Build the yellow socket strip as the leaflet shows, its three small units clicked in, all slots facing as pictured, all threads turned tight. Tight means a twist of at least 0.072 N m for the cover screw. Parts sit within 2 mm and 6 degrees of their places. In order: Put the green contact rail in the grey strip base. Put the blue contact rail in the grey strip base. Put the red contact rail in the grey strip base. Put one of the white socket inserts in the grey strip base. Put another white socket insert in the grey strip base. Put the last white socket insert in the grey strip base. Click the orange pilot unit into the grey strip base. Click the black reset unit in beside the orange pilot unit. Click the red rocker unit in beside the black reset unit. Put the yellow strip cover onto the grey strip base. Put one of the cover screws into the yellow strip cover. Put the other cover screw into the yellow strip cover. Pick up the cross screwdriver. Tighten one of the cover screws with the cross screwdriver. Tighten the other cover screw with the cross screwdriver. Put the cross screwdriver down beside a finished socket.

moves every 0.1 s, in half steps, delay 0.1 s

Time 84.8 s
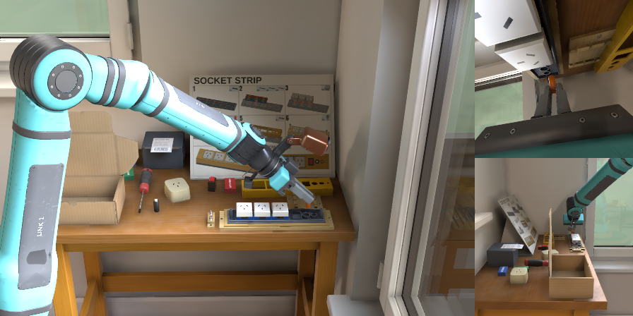C527 R549713601573568500499500600011

R514506489
R506502492
hold
hold
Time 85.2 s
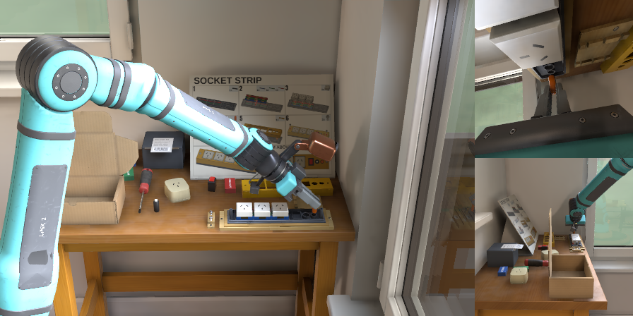C527 R552715598573568501499500600011

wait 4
R496496501
hold
hold
R496502501502500502500
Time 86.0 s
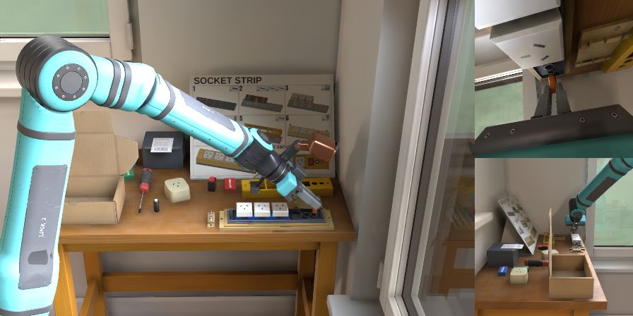C527 R552715598573568501499500600011

R497508503
R497512503
R497514503
R496516501
